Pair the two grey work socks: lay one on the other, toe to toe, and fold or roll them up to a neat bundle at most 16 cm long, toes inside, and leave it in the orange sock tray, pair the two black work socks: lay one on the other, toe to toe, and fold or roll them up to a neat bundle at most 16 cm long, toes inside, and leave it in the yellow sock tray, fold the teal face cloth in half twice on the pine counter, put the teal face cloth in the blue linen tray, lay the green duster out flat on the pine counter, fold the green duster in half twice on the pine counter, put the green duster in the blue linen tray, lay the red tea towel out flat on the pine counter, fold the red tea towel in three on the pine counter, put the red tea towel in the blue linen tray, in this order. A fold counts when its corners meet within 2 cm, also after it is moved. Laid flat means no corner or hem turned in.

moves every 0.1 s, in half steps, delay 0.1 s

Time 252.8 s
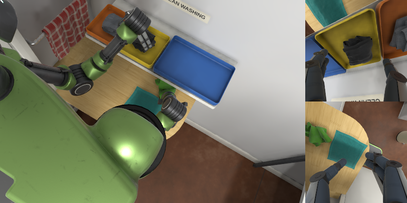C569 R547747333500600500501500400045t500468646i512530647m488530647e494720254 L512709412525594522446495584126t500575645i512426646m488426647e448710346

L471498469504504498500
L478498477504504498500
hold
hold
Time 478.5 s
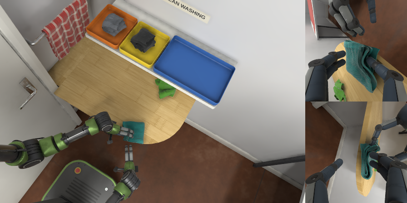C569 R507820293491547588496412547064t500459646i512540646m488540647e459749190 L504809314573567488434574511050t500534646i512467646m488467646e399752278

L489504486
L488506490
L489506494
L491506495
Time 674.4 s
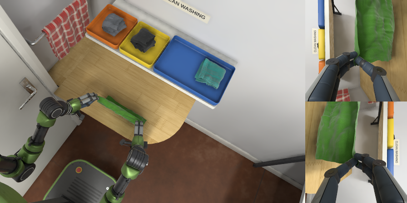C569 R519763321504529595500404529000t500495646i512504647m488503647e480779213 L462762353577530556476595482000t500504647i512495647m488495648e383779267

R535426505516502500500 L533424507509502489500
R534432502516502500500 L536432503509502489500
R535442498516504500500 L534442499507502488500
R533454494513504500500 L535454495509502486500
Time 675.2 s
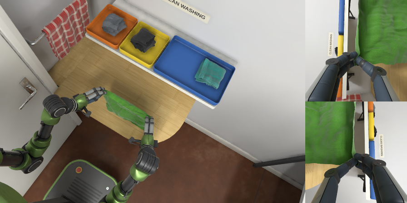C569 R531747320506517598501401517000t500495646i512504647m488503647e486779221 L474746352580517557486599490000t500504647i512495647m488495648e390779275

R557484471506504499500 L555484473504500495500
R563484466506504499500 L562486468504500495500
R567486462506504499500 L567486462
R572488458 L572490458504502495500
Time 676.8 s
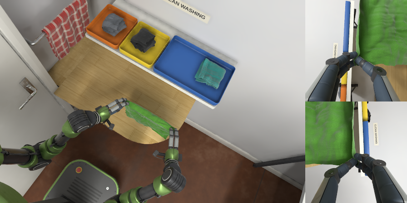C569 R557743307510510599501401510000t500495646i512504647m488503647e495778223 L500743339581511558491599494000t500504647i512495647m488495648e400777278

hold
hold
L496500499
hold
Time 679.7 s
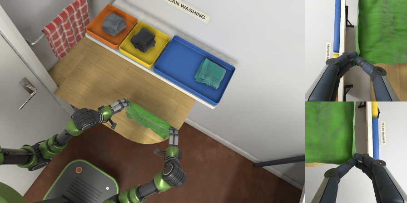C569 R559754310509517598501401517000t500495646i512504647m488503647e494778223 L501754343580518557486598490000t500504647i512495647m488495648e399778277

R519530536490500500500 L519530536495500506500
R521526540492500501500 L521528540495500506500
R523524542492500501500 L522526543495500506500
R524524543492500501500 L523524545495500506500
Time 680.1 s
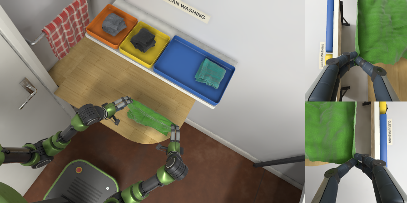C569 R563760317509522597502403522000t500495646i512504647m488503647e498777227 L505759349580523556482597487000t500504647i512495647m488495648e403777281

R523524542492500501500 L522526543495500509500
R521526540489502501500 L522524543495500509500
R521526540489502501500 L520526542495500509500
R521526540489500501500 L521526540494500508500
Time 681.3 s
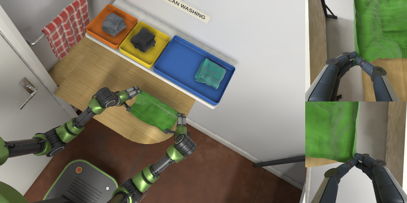C569 R574772336509538592503407538000t500495646i512504647m488503647e509772239 L516772368576538553469593478000t500504646i512495647m488495648e416771293

R520526539490500500500 L520528539494500508500
R520526539492500501500 L520528539494500508500
R521528538492502501500 L518528538494500508500
R521528538492502501500 L520528539494500508500
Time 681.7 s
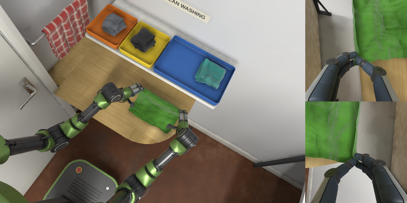C569 R577777342508542590503409542000t500495645i512504647m488503647e513769244 L519777374574543552465590475000t500504646i512495647m488495648e420767298

R518528538490500500500 L520528539494500508500
R519528536489500501500 L518530538494500508500
R519530536489500501500 L518530538497498507500
R519530536490500500500 L518530538497498507500
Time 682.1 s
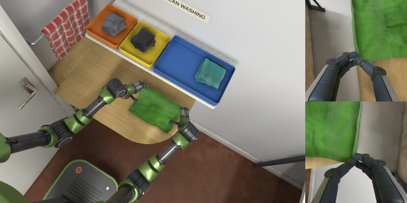C569 R581783349508548587504412548000t500495645i512504647m488503647e517764250 L523783381572548550461588472000t500504646i512495647m488495648e426762304

R518528535492500501500 L518528535497500507500
R516524531492500501500 L516524531495500506500
R511520524 L511520524
R509512518496500499500 L506514518497500503500
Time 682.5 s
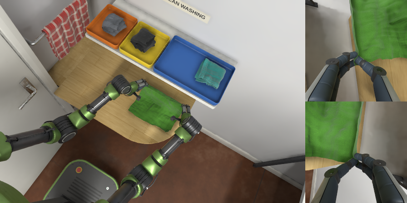C569 R584787354508552585505414552000t500495645i512504647m488503647e521760255 L526787387570552549458586470000t500504646i512495647m488495648e430758308

R502508510 L502508510497500503500
hold
hold
R498498499
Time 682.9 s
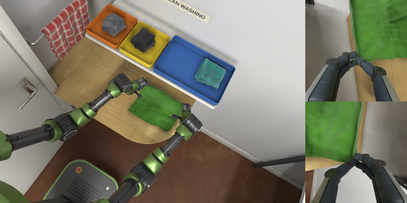C569 R585789356508553585504415552000t500495645i512504647m488503647e521759256 L527788388569553549457585469000t500504646i512495647m488495648e431756310

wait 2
R499502504 L499502504
R501506508497500500500 L500508510
R501514514 L500514516499500502500
R502520517496500499500 L500520518
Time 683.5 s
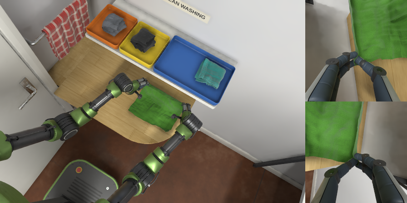C569 R585790357508553584505415553000t500495645i512504647m488503647e522758258 L527790389569553549456585469000t500504646i512495647m488495648e432755311

R500524518494500501500 L500524518497500503500
R500524513 L498526512496500505500
R496522502494502501500 L493522502496500505500
R489522488494502501500 L489520488496500505500
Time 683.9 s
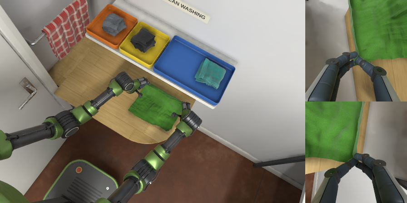C569 R585793359508555583505417555000t500495645i512504647m488503647e523757259 L528793391568555548455583468000t500504646i512495647m488495648e433754312

R483518476493500499500 L482518475496500505500
R479516465494500501500 L478516467498500506500
R477514461494500501500 L478514464498500506500
R479512462494500501500 L478514464496500505500
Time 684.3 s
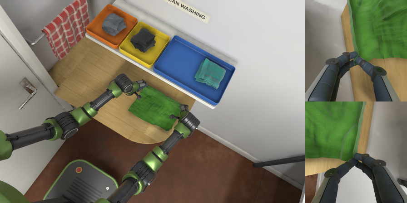C569 R583797355508558581505419558000t500495645i512504647m488503647e520759257 L525797387566558547452581466000t500504646i512495647m488495648e431756310

R478514464494500501500 L478514464496500505500
R479512465493500499500 L477514465496500505500
R478514464 L477514465496500505500
R479512465494500501500 L478514467496500505500
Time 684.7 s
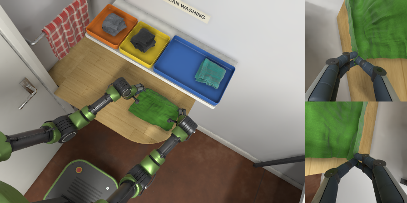C569 R580799350508561579505420560000t500495645i512504647m488503647e518762254 L523799383565561546451580465000t500504646i512495647m488495648e429759308

R478514464494500501500 L478514464496500505500
R479512465494500501500 L479512465496500505500
R478514467494500501500 L479516465498500506500
R480514468494500501500 L478514467498500506500
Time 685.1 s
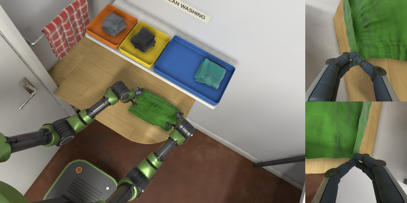C569 R577802344508563577506422563000t500495645i512504647m488503647e514766250 L519802377563564544448577463000t500504646i512495647m488495648e426762304

R478516467493500499500 L478516467496500505500
R478516467493500499500 L478516467496500505500
R480516468493500499500 L480518468496500505500
R480520468493500502500 L481520469495500506500
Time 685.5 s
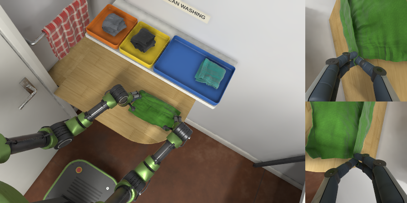C569 R574805339508566575506425566000t500495645i512504647m488504647e511768247 L516804371561566543446575462000t500504646i512495647m488495648e424765301

R481520469493500502500 L481522469495500506500
R481522469492500501500 L483522471495500506500
R484520472 L481522472
R485518475494500501500 L483518476496500505500
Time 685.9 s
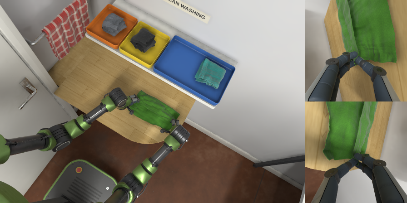C569 R571808335507569572506427569000t500495645i512504647m488504647e509770245 L514808367559569541444572460000t500504646i512495647m488495648e422766298

R488516480494500501500 L485514480
R490512484 L489512486497500503500
L492508491
hold
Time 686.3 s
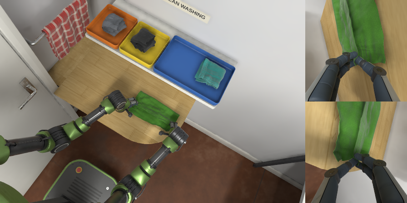C569 R570811332507570571507429570000t500496645i512504647m488504647e508771243 L512810364558570541443571459000t500504646i512495647m488495648e421767297

L497500497
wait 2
R497500497 L497500497
L495500496
R497504495 L492504494
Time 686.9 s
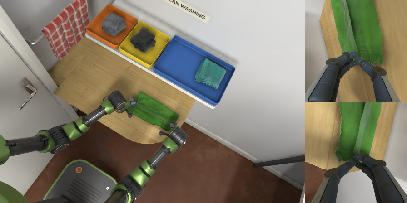C569 R570811332507571570507429570000t500496645i512504647m488504647e507771243 L512811364558571540442571459000t500504646i512495647m488495648e421767297

R496504492498500499500 L492504491500500503500
R495508491497500500500 L489508488
R494508488 L490508487
R494510488497500500500 L489510486499500502500
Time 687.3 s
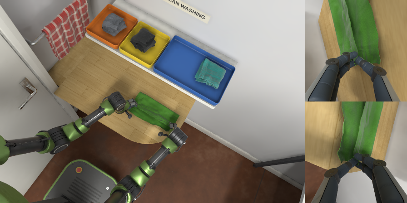C569 R569812331507571570507430571000t500496645i512504647m488504647e507771242 L511812363557571540442570459000t500504646i512495647m488495648e420768296

R493510487 L489510486
R494510488497500500500 L487512484497500503500
R494510488 L487512484
R495508491497500500500 L489510486
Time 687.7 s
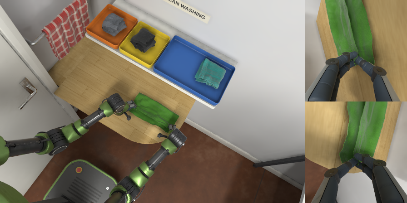C569 R568815329507572569507431572000t500496645i512504647m488504647e506772241 L510814360557572540441569458000t500504646i512495647m488495648e419769294

R495508491 L490510487
R496506492 L490508490499500502500
R496504492498500499500 L492506491
hold
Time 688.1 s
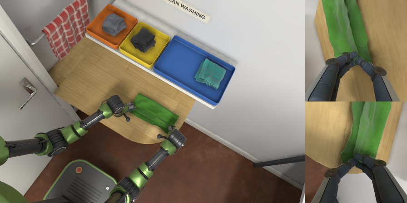C569 R568816328507573568507432573000t500496645i512504647m488504647e505772241 L509816358556573539441568458000t500504646i512495647m488495648e418770293

hold
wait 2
R498498493 L492500494
R496498489m500487493 L489500488t500482490i500515493m500516492
R495496491t500510494i500491495m500491495 L489500488t500488493i500510495m500511494
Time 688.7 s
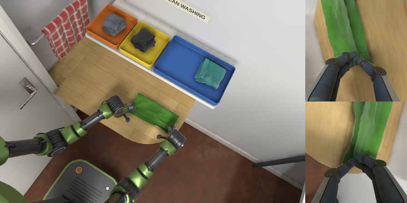C569 R568816327507573568507432573000t500496645i512504647m488504647e505773240 L508816358556573539440568458000t500504646i512495647m488495648e417770293

R497494495t500503498i500497498m500498498 L491496492t500496497i500505498m500505497
R500492500t500491500i500507499m500508499 L496496499t500508499i500494499m500494498
R500492503t500495501i500503500m500504500 L499494502t500504499i500499499m500499498
R501492506t500488501i500510500m500512500 L500494503t500511499i500491499m500490499
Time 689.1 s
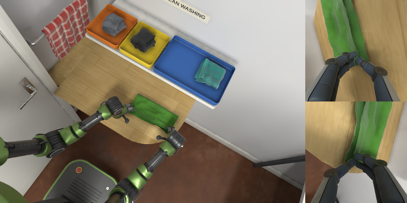C569 R567816326507573568507432573000t500494645i512506647m488505646e505773240 L507816357556573539440568458000t500506646i512494647m488494647e416771292

R498492506t500495500i500505500m500505500 L503492503t500505500i500496500m500495500
R498492506t500493500i500508500m500508500 Lt500508500i500492500m500491500
R498492506t500497500i500504500m500503500 L504492501m500495500
Rt500495500i500506500m500506500 Lt500506500i500494500m500494500
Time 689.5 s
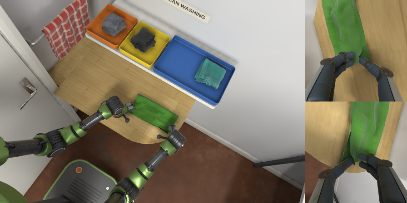C569 R568815327507573568507432573014t500484646i512515646m488515646e505772240 L508815357556573539440568458013t500516645i512486646m488486646e417770293

R497494503 L503494503i500495500
R498494499t500495500i500505500m500505500 L500494500t500504500i500496500m500496500
R497492495i500504500m500504500 L496494499t500504500i500495500m500495500
R496492489t500496500i500504500m500504500 L491494495
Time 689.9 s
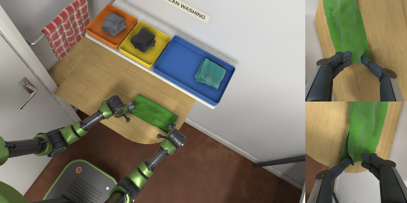C569 R568814328507573568507432573025t500479646i512520646m488520646e505772241 L509814358556573539440568458023t500521645i512480646m488481646e418770293

R495494483t500496500i500504500m500504500 L488494493t500504500i500496500m500496500
R496494479t500496500i500504500m500504500 L485494490
R496494476t500496500i500504500m500504500 L482494488t500504500i500496500m500496500
R496492476t500497500i500503500m500503500 L480494486
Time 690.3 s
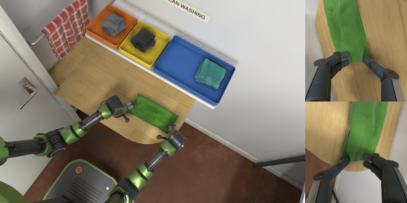C569 R567814326507573568507432573034t500474646i512525646m488525646e504773239 L507814357556573539440568458032t500525645i512476646m488476646e416771292

R496492479t500496500i500504500m500504500 L479494485t500503500i500496500m500496500
R497492482 L480496486
R495492483t500496500i500504500m500504500 L482494488t500503500i500497500m500497500
R497488485 L483494489
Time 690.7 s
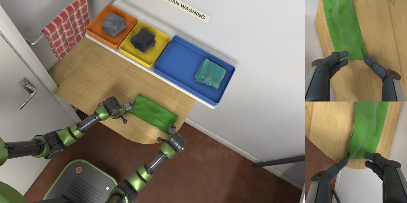C569 R567813323507573568507432573041t500470646i512529647m488528646e503774237 L505813355556573539440568458039t500528645i512473646m488473646e414772290

R497484485t500497500i500504500m500504500 L483492489t500504500i500497500m500497500
R496480486 L486488489
R497478487i500502500m500502500 L488484490t500503500i500496500m500496500
R496482492t500499500 L489480491t500502500
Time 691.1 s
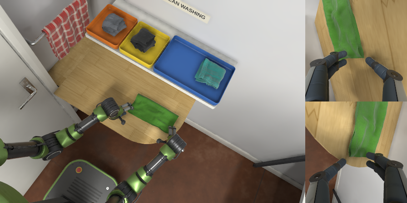C569 R567811320507573568507432573048t500467646i512532647m488532646e503774236 L502812353556573539440568458045t500532645i512470646m488470646e412773289

L488480493i500498500
L489484494
hold
R498498499
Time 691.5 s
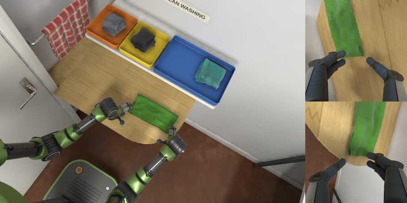C569 R567809319507573568507432573049t500466646i512533647m488533646e503774236 L501809352556573539440568458049t500534645i512467646m488467646e411773288

hold
hold
R499494502500496500500t500501500i500499500m500499500 L489494501501498498500
R499490507500492500500t500506499i500496500m500496500 L477486502503498497500
R500484513500488500500t500504500i500497500m500497500 L461478504504498495500
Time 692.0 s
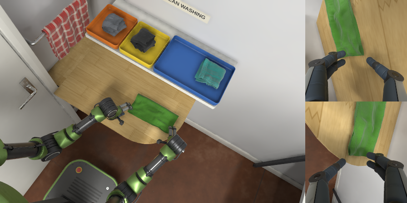C569 R567809320506573568506432573047t500468646i512532647m488532646e503774236 L500808352556573540441569458050t500534645i512467646m488467646e410774288

R500480518500484500500t500504499i500497499m500497499 L445470507506496492500
R501476524498478499500t500510498i500492499m500492499 L430464510508496491500
R500478528498474499500t500503500i500498500m500498500 L419460511509494489500
R500478531497472500500t500507499i500495500m500495500 L412458511510496488500
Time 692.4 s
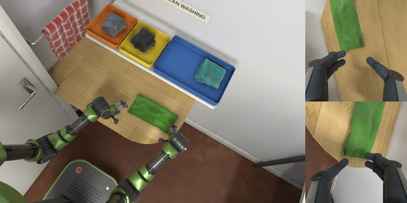C569 R567806323499573568498432573033t500476644i512526646m488526646e506772240 L490803354558569543445573459050t500534645i512467646m488467646e403776284

R500482531497472500500t500495501i500502501m500502501 L407460510509494486500
R502486532497472500500 L404464510510494488500
R499492533497474500500 L403468509510494488500
R501496534497476497500 L403470509509494489500
